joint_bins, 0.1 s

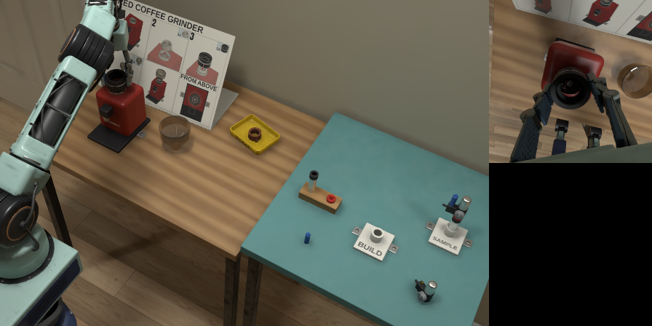R joints 0 61 42 61 -38 71 -173, 637 214 977, 0 -1 -100, 51 -86 1, 58. Torso joints 418. Base. Camera -372 -720 2177, 58 29 -76, 49 -87 4

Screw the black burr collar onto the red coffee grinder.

128 128 128 128 128 128 128 90 128 128 128 128
